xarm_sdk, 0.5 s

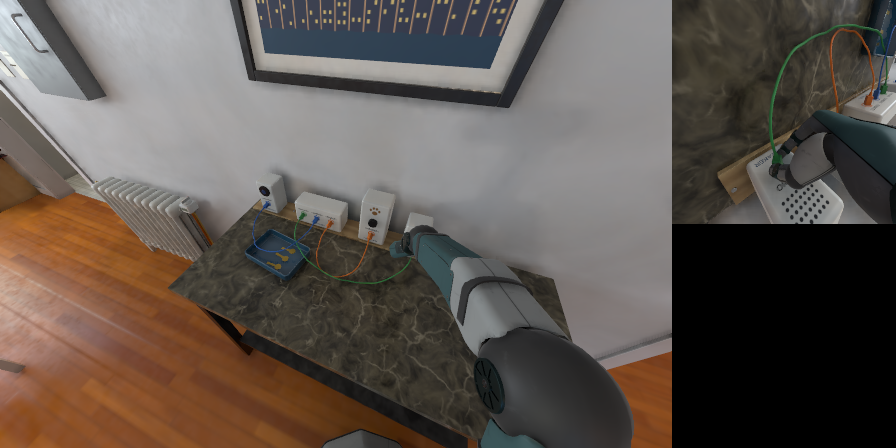R 332 645 64, 74 30 -60, -66 51 -56, 2, tips 15 34 124, 17 57 126, 7 44 65. Base. Head 75 45. Camera -39 252 669, 18 68 -71, 97 -26 0
arm.set_servo_cartesian([332.0, 644.9, 63.9, -136.8, 35.1, -99.3])
arm.set_gripper_position(18)
arm.move_thumb(14.7, 33.7, 123.6)
arm.move_index(16.6, 57.3, 125.7)
arm.move_middle(6.7, 44.1, 64.9)
base.move(0.0, 0.0, 0.0)
head.move(74.9, 45.1)

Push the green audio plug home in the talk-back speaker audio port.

arm.set_servo_cartesian([340.9, 648.9, 66.4, -136.8, 35.0, -99.8])
arm.set_gripper_position(0)
arm.move_thumb(19.7, 64.7, 109.6)
arm.move_index(22.6, 24.4, 108.7)
arm.move_middle(6.7, 45.1, 62.9)
